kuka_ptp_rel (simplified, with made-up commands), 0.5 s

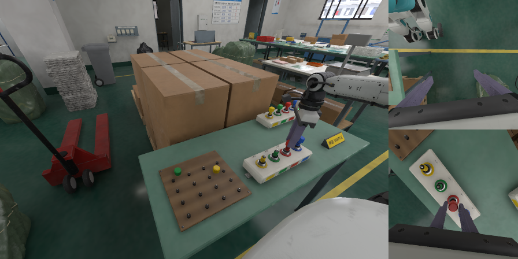R joints 33 102 -47 78 -77 79 -55, 305 -672 104, 0 0 -100, 57 -82 0, 34. L joints 141 60 -124 101 -65 97 -144, 417 342 281, 0 0 -100, 0 100 0, 128. Torso joints 352. Base. Camera 141 -50 528, 66 -46 -59, -58 -82 0

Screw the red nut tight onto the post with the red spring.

R: PTP_REL {A1 3.16, A2 -0.56, A3 -1.95, A4 -0.12, A5 -0.97, A6 0.96, A7 -59.51}
R: GRIP(23.2)
L: PTP_REL {A1 0.04, A2 -0.05, A3 0.03, A4 -0.07, A5 0.05, A6 0.07, A7 -0.01}
